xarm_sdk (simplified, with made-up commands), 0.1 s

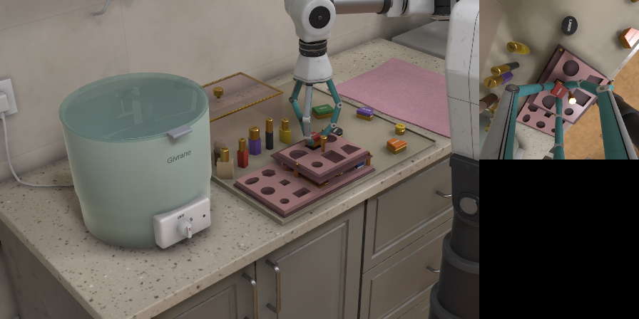R 450 -106 80, -3 1 -100, -99 13 3, 26, tips 0 -17 198, 17 10 199, -18 10 199. Base. Camera -387 1062 879, 58 -63 -51, -75 -66 -4
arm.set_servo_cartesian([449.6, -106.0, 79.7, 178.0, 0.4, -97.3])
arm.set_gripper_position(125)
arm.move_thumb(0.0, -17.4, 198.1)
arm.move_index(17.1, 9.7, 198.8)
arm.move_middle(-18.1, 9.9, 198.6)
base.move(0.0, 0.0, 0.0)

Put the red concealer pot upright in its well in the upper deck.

arm.set_servo_cartesian([449.9, -106.3, 72.6, 178.1, 0.4, -97.2])
arm.set_gripper_position(52)
arm.move_thumb(0.0, -11.0, 196.5)
arm.move_index(-3.8, 3.6, 191.8)
arm.move_middle(2.9, 3.0, 191.6)
base.move(0.1, -0.1, 0.0)
